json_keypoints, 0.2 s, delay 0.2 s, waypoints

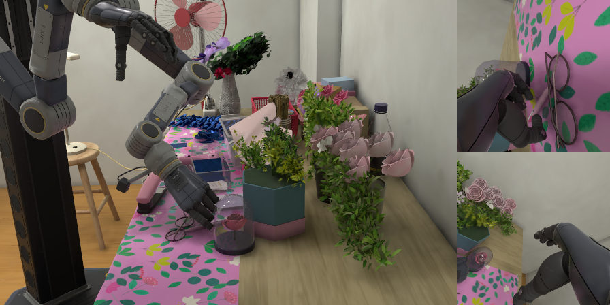R 544 -18 376, 34 2 -94, 80 52 30, 96, tips 15 -12 123, 21 106 124, 4 106 125, -13 107 122, -28 104 102. L 570 93 10, 22 53 -82, -92 39 1, 16, tips 17 -25 107, 17 -68 108, 6 -43 74, -10 -40 66, -22 -39 59. Camera 1382 -586 547, -69 64 -33, 69 73 -4
{"right": {"points": [503.4, -19.9, 488.4, 497.6, -48.1, 358.3, 590.4, 12.4, 392.7], "thumb": [14.9, -12.0, 123.1], "index": [21.1, 105.6, 124.2], "middle": [3.9, 106.3, 125.3], "ring": [-12.5, 106.7, 121.6], "little": [-28.1, 104.4, 102.2]}, "left": {"points": [544.1, 28.8, 108.7, 554.0, 99.5, 10.6, 586.9, 85.6, 10.4], "thumb": [17.5, -25.2, 106.7], "index": [17.4, -68.4, 107.9], "middle": [6.2, -43.5, 74.1], "ring": [-9.9, -40.0, 66.1], "little": [-21.7, -39.0, 59.1]}}

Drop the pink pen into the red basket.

{"right": {"points": [504.7, -18.2, 488.1, 497.9, -46.6, 358.1, 591.5, 13.0, 391.9]}, "left": {"points": [546.0, 30.9, 99.2, 555.6, 100.8, 0.5, 588.1, 87.5, 0.5], "thumb": [17.5, -25.1, 106.7], "index": [16.4, -68.2, 107.1], "middle": [6.2, -43.7, 74.0], "ring": [-10.0, -39.4, 66.0], "little": [-21.4, -39.0, 59.1]}}
